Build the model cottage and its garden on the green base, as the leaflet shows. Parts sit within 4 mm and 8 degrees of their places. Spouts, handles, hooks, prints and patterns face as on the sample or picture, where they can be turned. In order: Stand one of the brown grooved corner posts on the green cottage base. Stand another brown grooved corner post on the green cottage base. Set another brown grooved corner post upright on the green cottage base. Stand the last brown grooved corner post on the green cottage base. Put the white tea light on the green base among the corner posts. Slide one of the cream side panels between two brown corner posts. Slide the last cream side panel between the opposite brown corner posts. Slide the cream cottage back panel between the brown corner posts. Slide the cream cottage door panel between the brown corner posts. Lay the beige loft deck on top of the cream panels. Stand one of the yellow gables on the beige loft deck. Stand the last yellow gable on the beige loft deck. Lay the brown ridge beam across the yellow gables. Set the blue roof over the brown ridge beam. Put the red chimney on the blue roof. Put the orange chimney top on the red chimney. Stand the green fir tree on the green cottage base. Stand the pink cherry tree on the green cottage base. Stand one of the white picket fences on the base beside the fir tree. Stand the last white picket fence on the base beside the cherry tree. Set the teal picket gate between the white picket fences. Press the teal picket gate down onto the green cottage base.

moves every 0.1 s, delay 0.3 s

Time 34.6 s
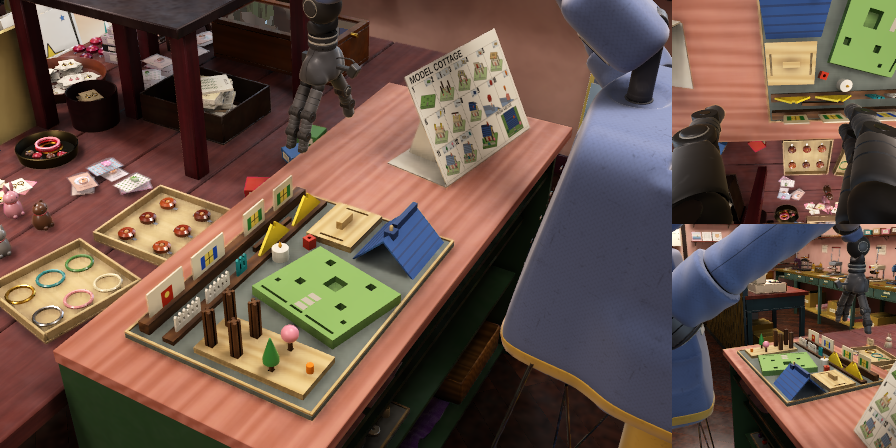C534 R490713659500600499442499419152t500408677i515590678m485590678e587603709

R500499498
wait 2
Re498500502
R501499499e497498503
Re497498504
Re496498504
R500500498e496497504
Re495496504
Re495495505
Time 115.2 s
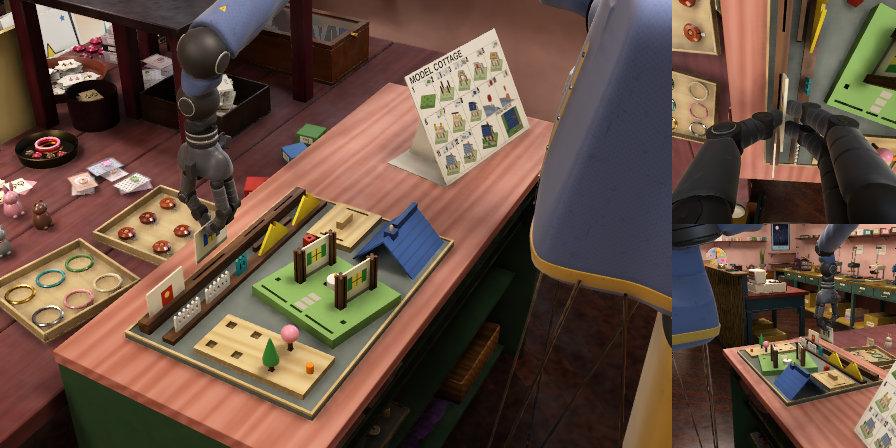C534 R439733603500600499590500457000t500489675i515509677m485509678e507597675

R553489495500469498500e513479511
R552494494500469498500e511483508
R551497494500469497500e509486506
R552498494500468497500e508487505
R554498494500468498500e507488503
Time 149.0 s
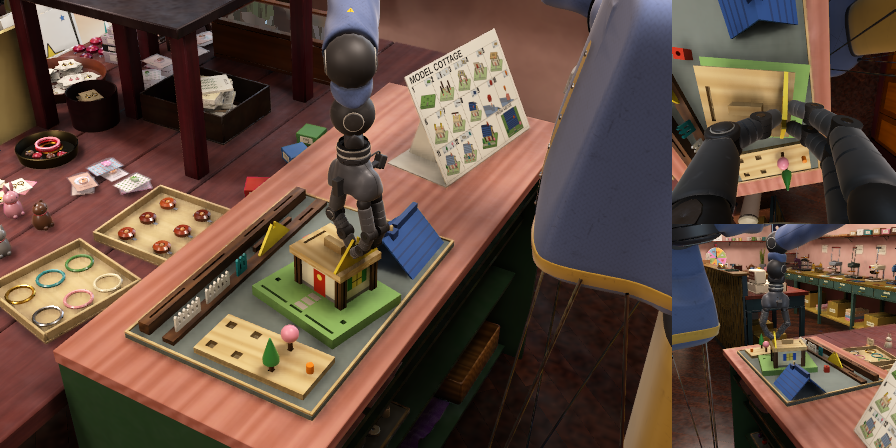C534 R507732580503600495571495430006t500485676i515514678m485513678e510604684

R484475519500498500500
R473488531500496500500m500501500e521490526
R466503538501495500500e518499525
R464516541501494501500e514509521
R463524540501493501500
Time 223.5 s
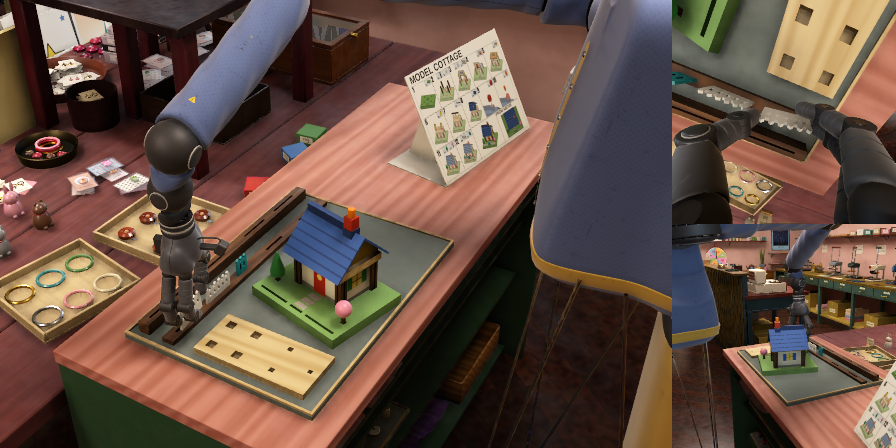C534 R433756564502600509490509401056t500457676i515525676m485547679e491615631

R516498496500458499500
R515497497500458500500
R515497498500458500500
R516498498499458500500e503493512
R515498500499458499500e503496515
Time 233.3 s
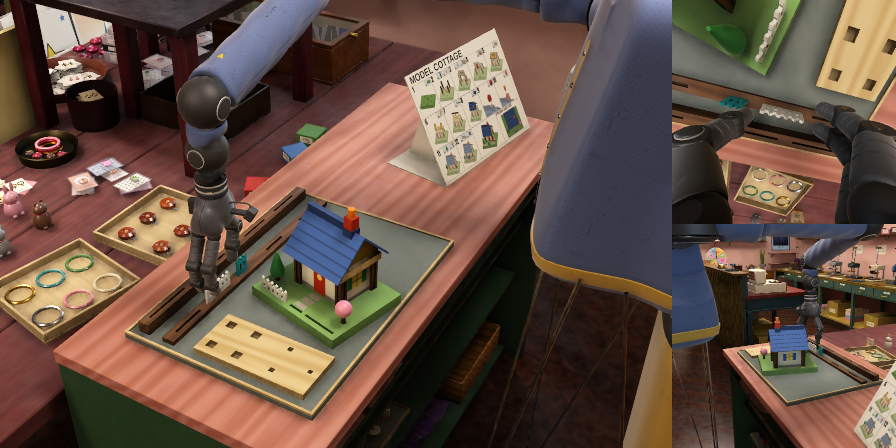C534 R441753585500600500466501406082t500447677i515551678m485552678e500628667

hold
R501504499501500500500t500503500i500498500m500498500e496486491
R501509499e495488490
R500509498t500511499i500492499m500492499
R501508498t500503500i500498500m500498500
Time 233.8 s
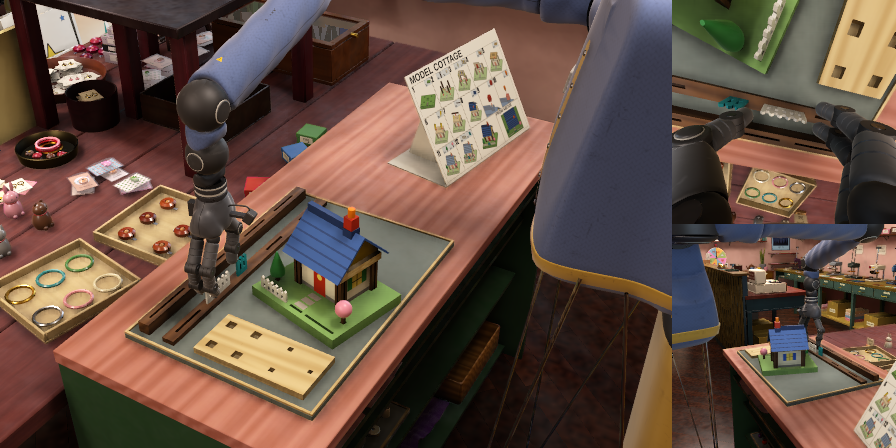C534 R441755586500600501465501406081t500447677i515551678m485551678e499626665

R501506499t500499500m500499500
R501504499
hold
hold
hold
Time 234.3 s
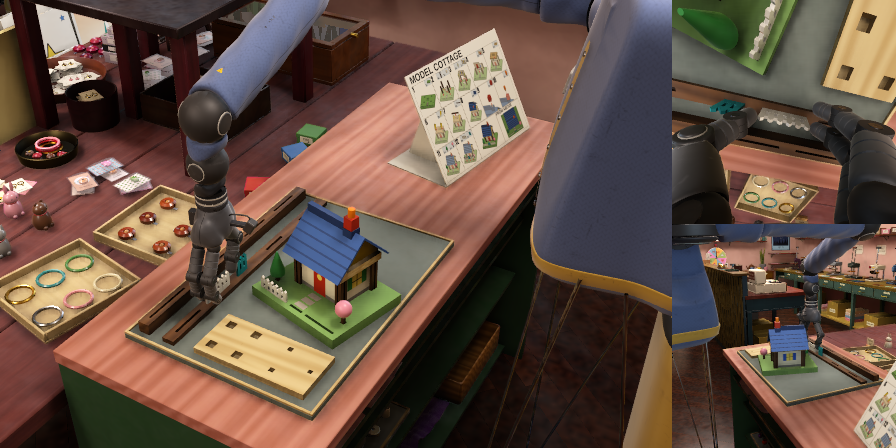C534 R441760586501600501465501406074t500451676i515548678m485548678e499627664

hold
R500500499t500504500i500496500m500496500
Rt500510500i500495500m500495500
Rt500505500i500495500m500495500
R501499500t500499500i500495500m500500501
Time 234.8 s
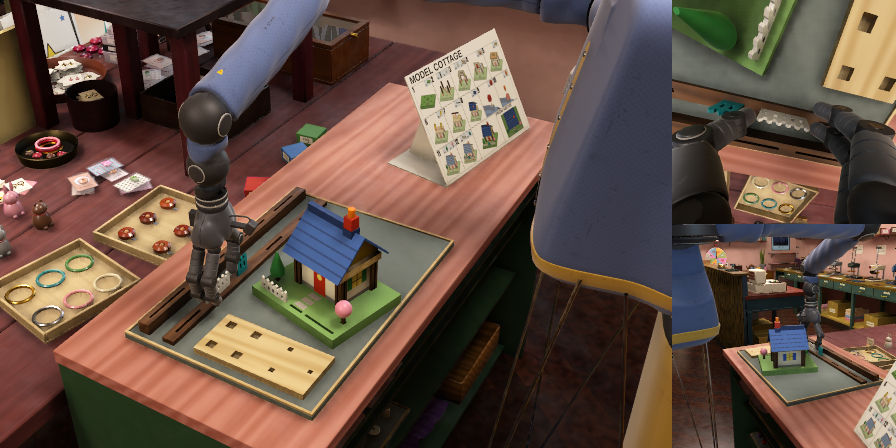C534 R441760585500600501465501406074t500451676i515547678m485547678e499627664

Ri500495500m500499500
R501499500t500501500i500499500
Rt500510499i500495499m500492499
Rt500519497i500489498m500486498
Rt500523495i500485497m500481497
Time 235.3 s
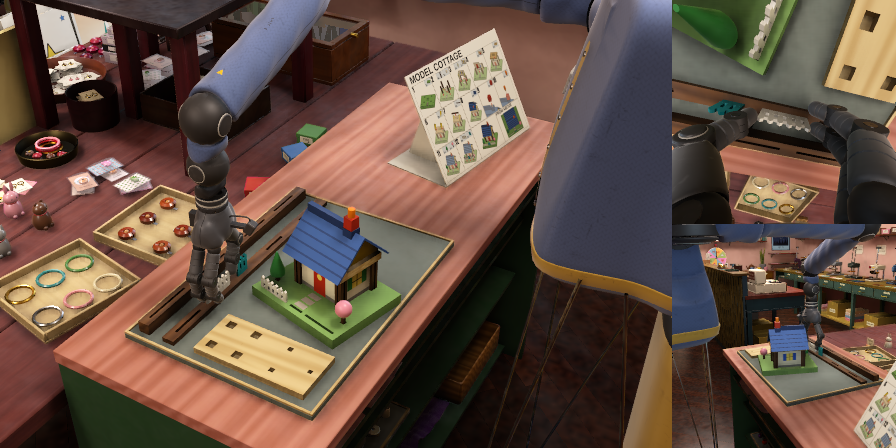C534 R441760586500600501465501406068t500453677i515540678m485547678e499627664

hold
Rt500522495i500491498m500475496
R501498498t500520496m500475496
R501493498t500518496i500499500m500478497
R501488498500499500500t500515497i500502501m500480497
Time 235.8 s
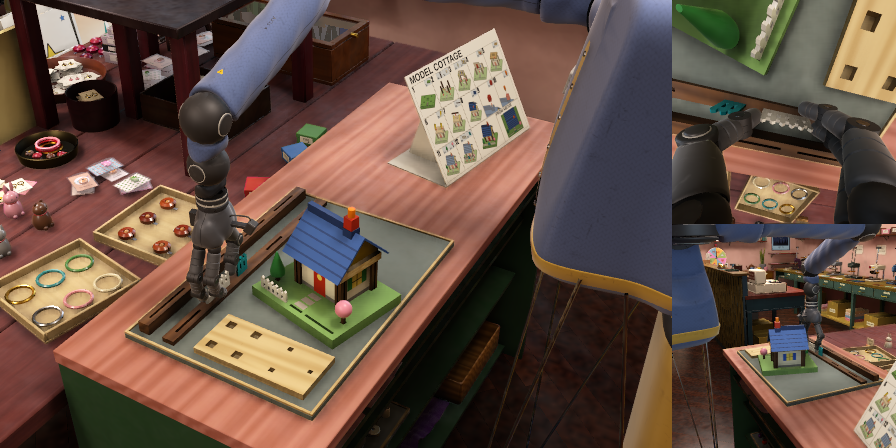C534 R441760586500600501465501406055t500459676i515525675m485548678e499627664

R503483494500492500500t500513497i500504501m500481497
R506482489500484500500t500512498i500504501m500481498
R509485485500474500500t500511498m500482498e497482490
R511490482500466500500m500480497e496482486
R511493481500461500500m500479497e496483485
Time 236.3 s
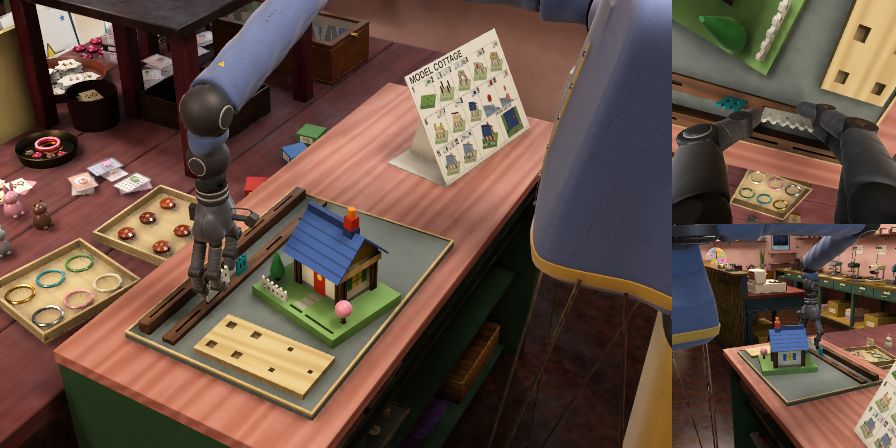C534 R442754584500600501477501403055t500460676i515526676m485549678e499622664

R512496481500459500500e497482486
R512496482499457500500t500513498m500478497
R512497484500457499500
R512497484500457500500e497485484
R513498484499457500500e498483484
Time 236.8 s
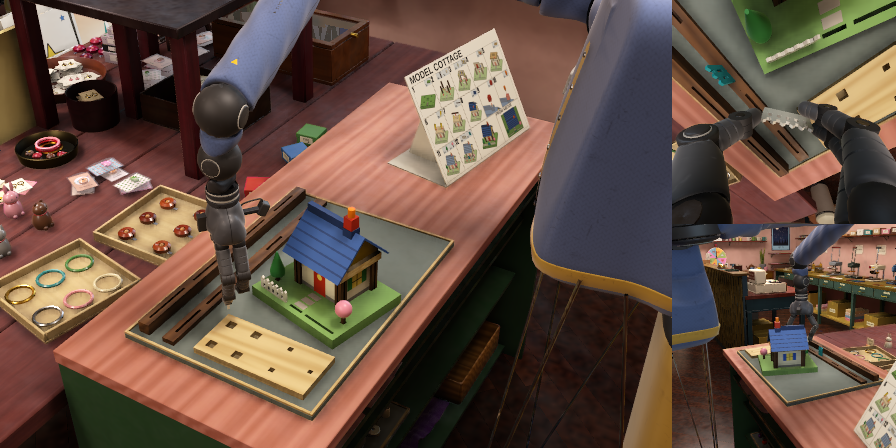C534 R449751574499600501549501413056t500460676i515528676m485549678e497611656

R512497486499457500500e499482485
R513498487500457499500t500512498m500480497e499483485
R513498488500457500500e499484484
R514498488500457500500e500483485
R515497490500457499500e500484483
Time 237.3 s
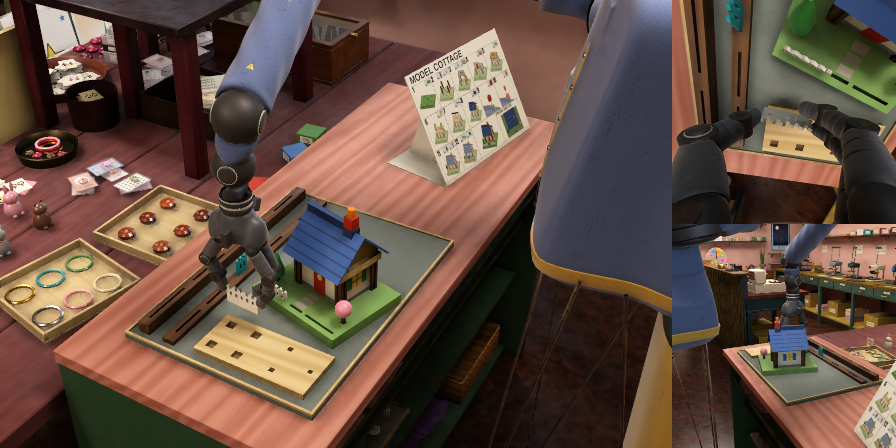C534 R455750567499600500597501477056t500460676i515528676m485549678e496601648

R515497490500457499500e501482483
R515498490500457500500
R516498492500457500500e500497495
R517497492500457499500e500499498
R517498494500457499500e500495492
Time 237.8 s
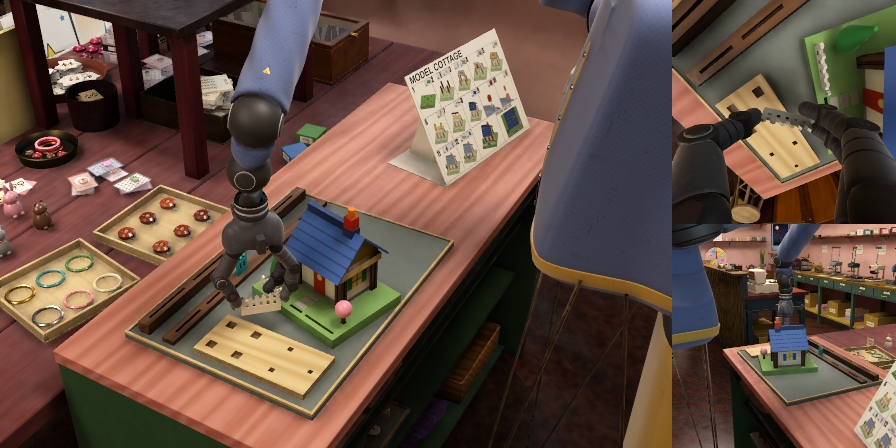C534 R463750562499600499583501556056t500459676i515528676m485549678e497590638

R518498494500457499500e500498498
R518498494500457499500e500498497
R519498496500457500500e500501501
R519497496500457500500e500500500
R521499497501457499500e501493494
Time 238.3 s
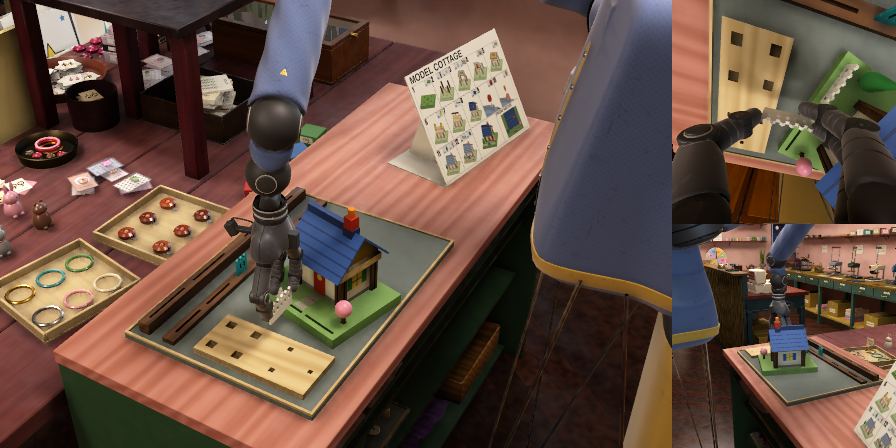C534 R472749559501600500515500599056t500459676i515528676m485549678e497588635

R522499497501458500500e500500499
R522501497500462500500e499504502
R519503498500467499500e499500496
R516505499501473499500e498503496
R513506499501479500500e497515507
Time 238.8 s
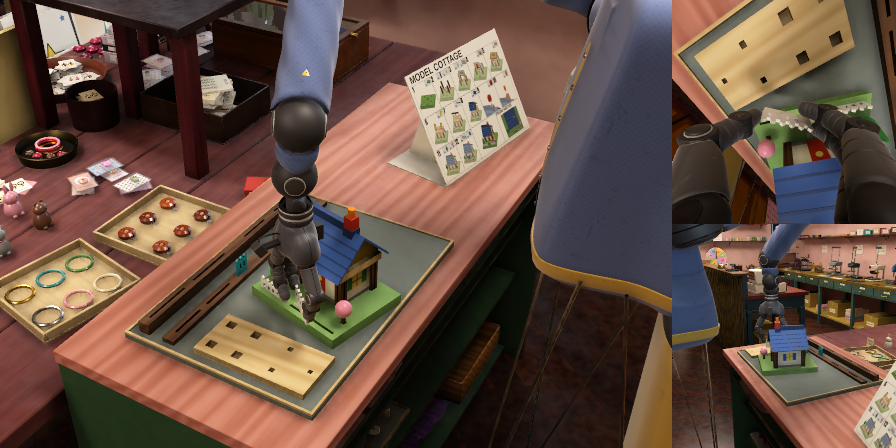C534 R484749558500600501440500580056t500459676i515528676m485549678e497587635

R509508499500488500500e496519510
R505508499
R502504499
hold
hold
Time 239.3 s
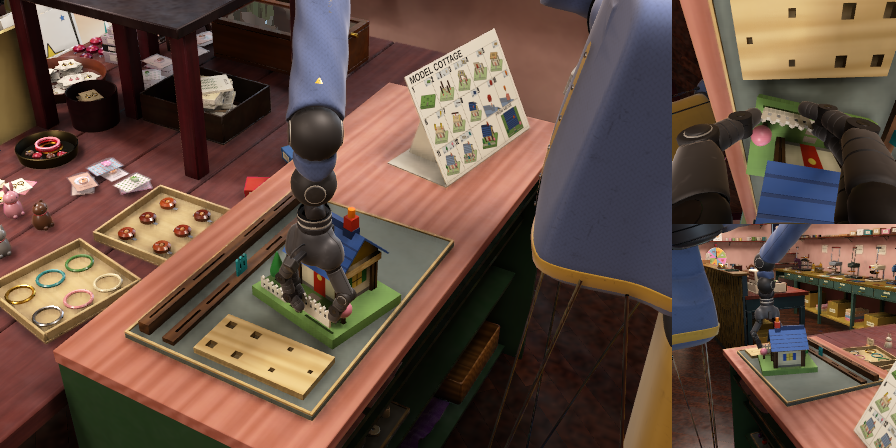C534 R489753558500600501418500557056t500459676i515528676m485549678e496591635

R501499498
hold
hold
R501500499500499499500
R502502499498499497500
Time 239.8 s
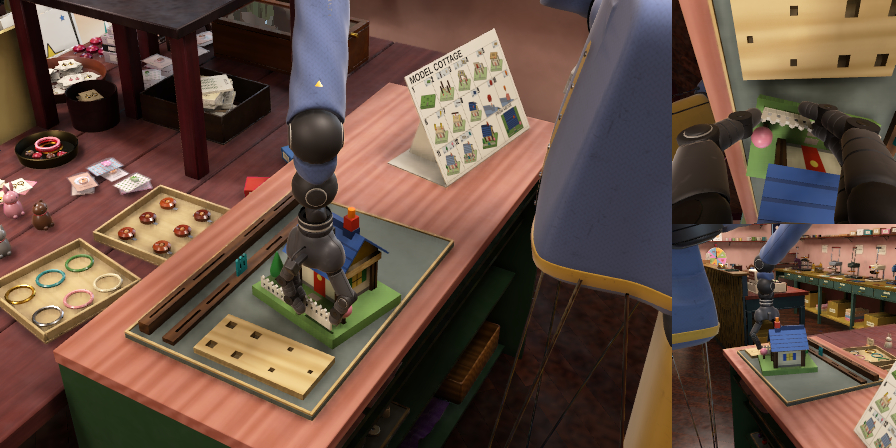C534 R490753557500600501418500557056t500459676i515528676m485549678e496592635

R502504500497500496500
R502503500
R501502499500500499500
R501501498
R501501499
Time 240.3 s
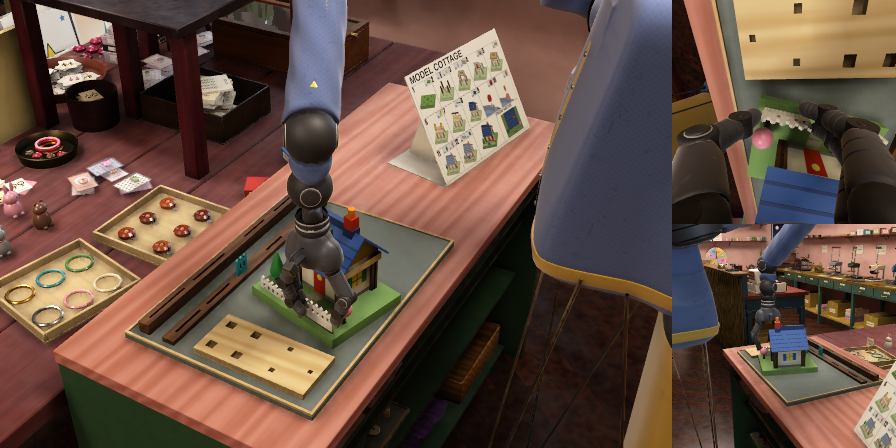C534 R490755558504600498418505557056t500459676i515528676m485549678e496594638

hold
R500500500
R500501500501500501500
R501501499503500503500
R501501498
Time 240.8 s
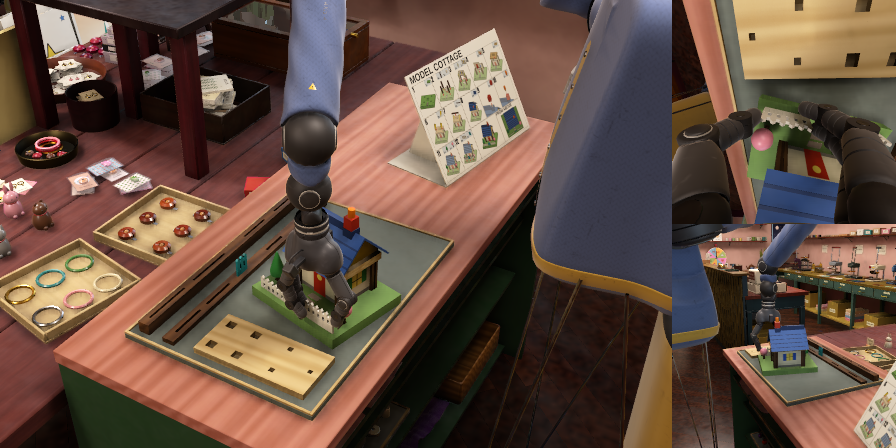C534 R490756558505600499418505557056t500459676i515528676m485549678e496595638

R501501498
R501503498
R501504499
R501504499
R501504499
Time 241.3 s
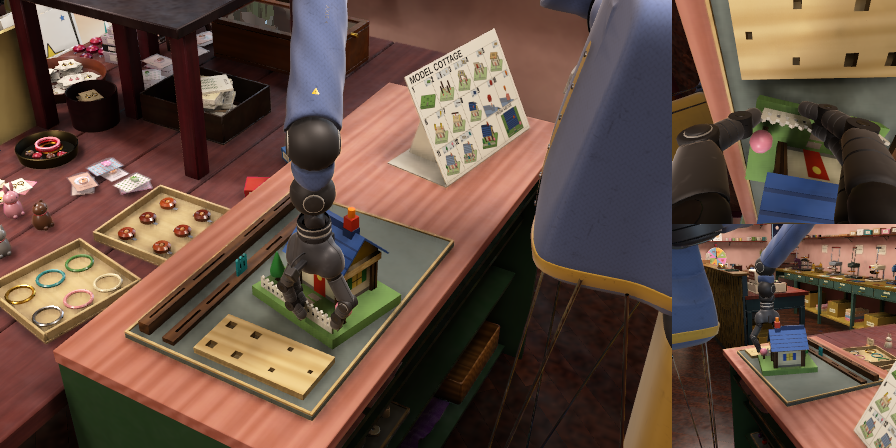C534 R490757558502600501418501557056t500459677i515528676m485549678e495595635

R501505499
R501504499
R501499499
Rt500511498i500501500m500482498
hold
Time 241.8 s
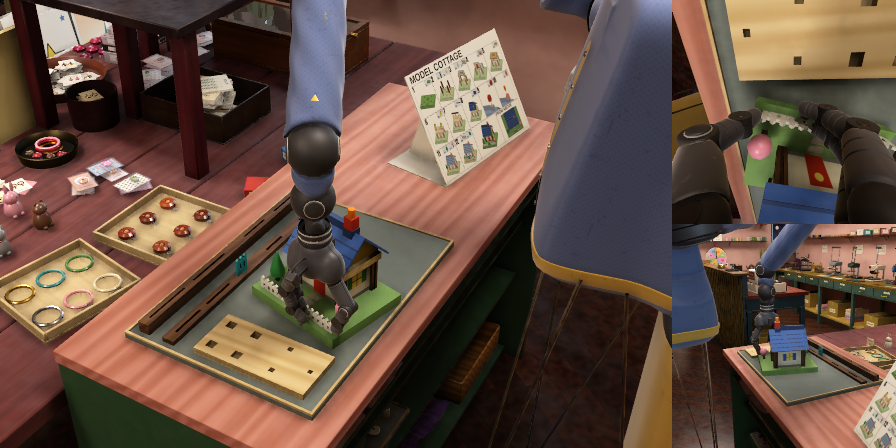C534 R490760558502600501418501557056t500459677i515528676m485549678e495597635

hold
Rm500481497
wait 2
R500500498t500505499m500491499
Rt500499500m500500501
Rt500498500i500502500m500502500
R501499499t500497500i500503500m500503500
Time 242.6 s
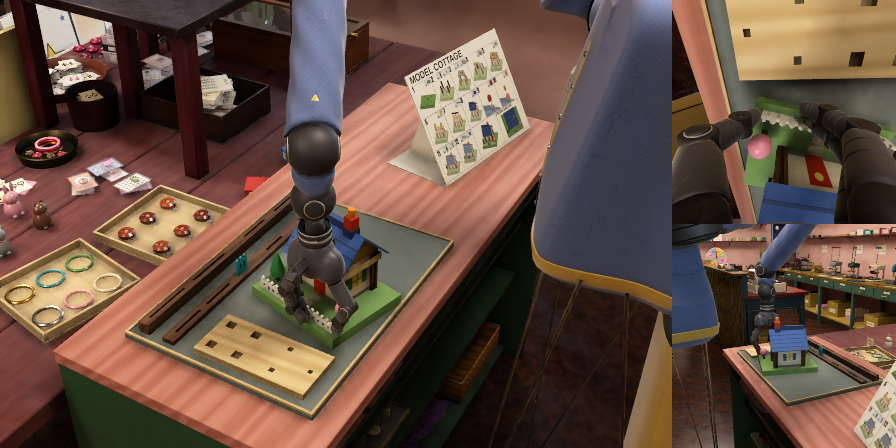C534 R490759558502600501418501557057t500459677i515529676m485549678e495597635

R501498499t500496500i500505500m500503500
R501496499t500491500i500515501m500508500
R501492499t500491500i500519502
R500489499m500503499
R500486499m500497499
R501484499i500504500m500495500
